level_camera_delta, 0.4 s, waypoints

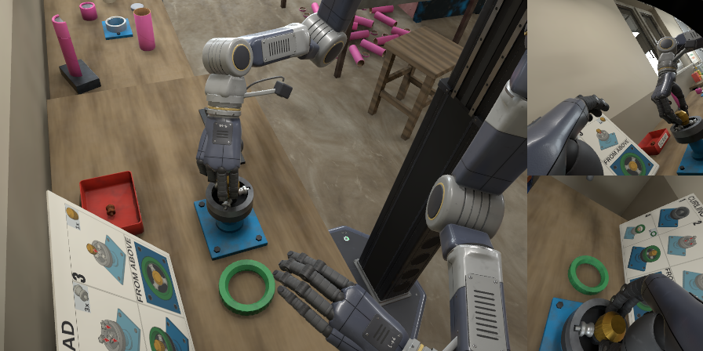R -26 626 524, 0 100 0, -5 0 -100, 28, tips 14 25 124, 24 68 125, 7 68 125, -10 42 56, -22 42 51. L 108 555 266, -53 65 54, 58 74 -33, 96, tips 15 26 114, 21 -121 115, 4 -121 116, -13 -121 112, -29 -118 92. Base. Camera 761, 5 75 66, 100 -6 0

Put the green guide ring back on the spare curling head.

R501499499500594500485t505534486i497482494m498483493r500500500l501500500 L500500500t500501499i500500500m500500500r500500500l500500500 B500500500
